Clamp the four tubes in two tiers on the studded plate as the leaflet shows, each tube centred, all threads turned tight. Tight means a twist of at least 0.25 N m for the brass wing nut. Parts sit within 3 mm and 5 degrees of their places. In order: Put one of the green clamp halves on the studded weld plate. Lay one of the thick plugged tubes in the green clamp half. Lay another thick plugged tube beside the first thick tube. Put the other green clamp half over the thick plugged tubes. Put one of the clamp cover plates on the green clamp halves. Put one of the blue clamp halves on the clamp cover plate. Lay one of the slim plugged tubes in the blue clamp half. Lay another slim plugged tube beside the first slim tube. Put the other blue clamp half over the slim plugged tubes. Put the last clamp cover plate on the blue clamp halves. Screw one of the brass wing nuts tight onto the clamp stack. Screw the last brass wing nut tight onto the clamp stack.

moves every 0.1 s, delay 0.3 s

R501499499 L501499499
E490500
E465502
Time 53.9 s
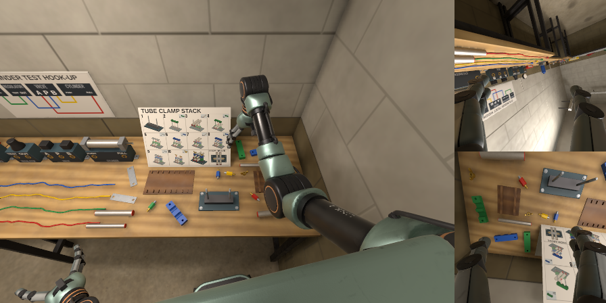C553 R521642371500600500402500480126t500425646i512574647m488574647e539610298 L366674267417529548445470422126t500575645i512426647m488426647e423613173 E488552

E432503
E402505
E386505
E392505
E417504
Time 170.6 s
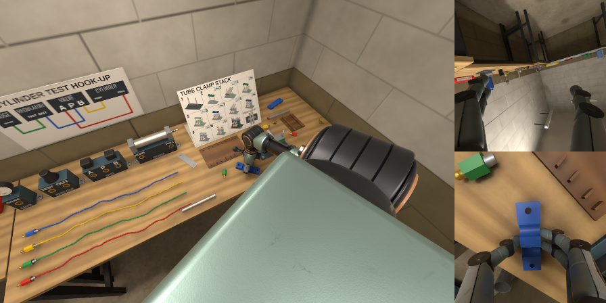C555 R527703370500600500533500594030t500477646i512523647m488524647e572616311 L370674182405529490500470405126t500575645i512426647m488426647e470612139 E453554

Rt500520492i500486495m500487495
R500499500t500521492i500485495m500485495
R500490500i500484495
R500479501501499500500
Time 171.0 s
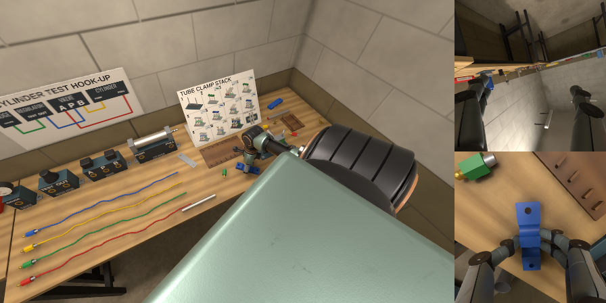C555 R527703370500600500533501594027t500477646i512522647m488522647e572616311 L370674182405529490500470405126t500575645i512426647m488426647e470612139 E453554

R497468509507495499500
R493462518514490498500
R487462528521484495500
R485467535526480493500
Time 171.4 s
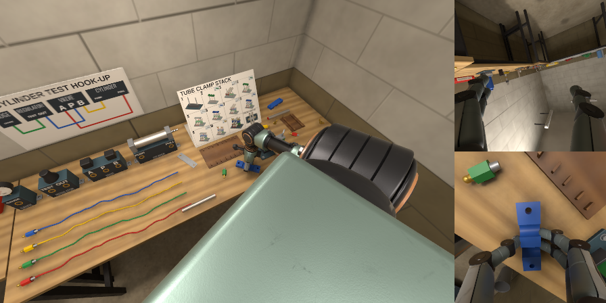C555 R527698371500600501532499595026t500478645i512522647m488522647e574614312 L370673181405529490500470405126t500575645i512426647m488426647e471612139 E453554

R486470540527478490500
R491469543526477488500
R508470544516477488500
R528472544504478488500
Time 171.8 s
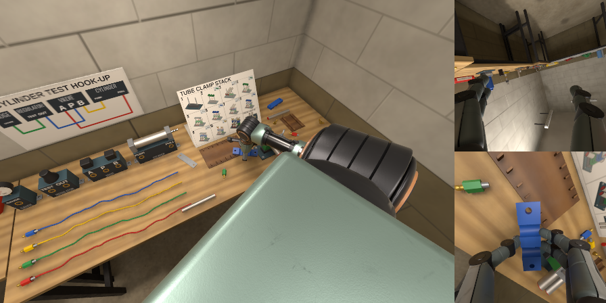C555 R523683384504595531508468595026t500478645i512522647m488522647e577612313 L370673182405529490500470405126t500575645i512426647m488426647e470612139 E453554

R544479537491482492500
R550487526482487496500
R553491518477491498500
R551492515476492500500
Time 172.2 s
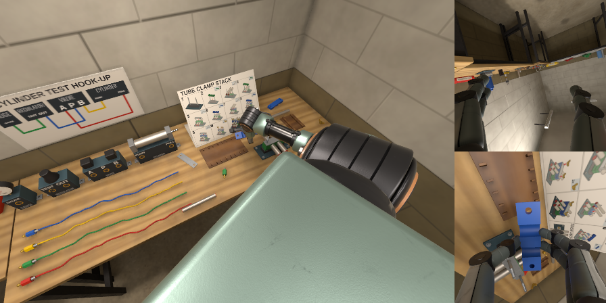C555 R528672402506588548472455585026t500478645i512522647m488522647e580607318 L370674182405529490500470405126t500575645i512426647m488426647e471612139 E453554

R547492513477493501500
R542494511480493502500
R532496507484494502500
R518498503490497501500
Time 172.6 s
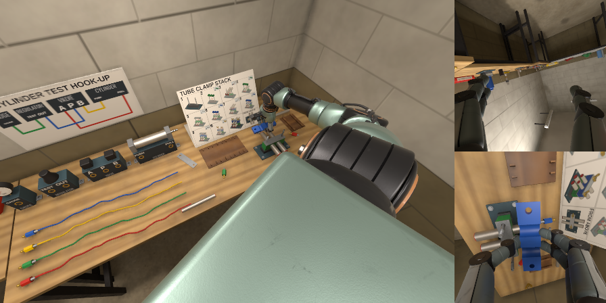C555 R549669410503598519460484590026t500478645i512522647m488522647e584591330 L369673181405529490500470405126t500575645i512426647m488426647e470612139 E453554

R507499500
hold
hold
hold
